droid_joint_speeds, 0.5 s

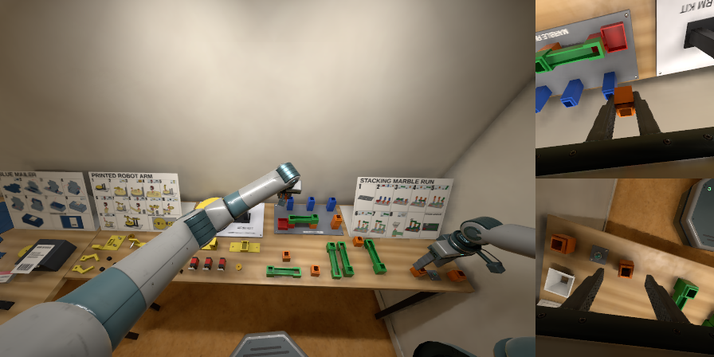R joints 41 87 -81 96 83 -50 7, 372 -651 83, 0 0 -100, -6 100 0, 78. L joints 53 -3 -64 74 26 -87 53, 699 -121 158, 41 -6 -91, 15 99 1, 31. Torso joints 883. Base. Camera 138 -10 813, 72 -4 -69, -6 -100 0

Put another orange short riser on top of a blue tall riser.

[0.00, 0.00, 0.00, 0.01, -0.01, 0.00, 0.01, 0.39, 0.06, -0.17, 0.02, -0.37, -0.03, 0.15, -0.03, 1.00, 0.000, 0.000, 0.000, 0.000]
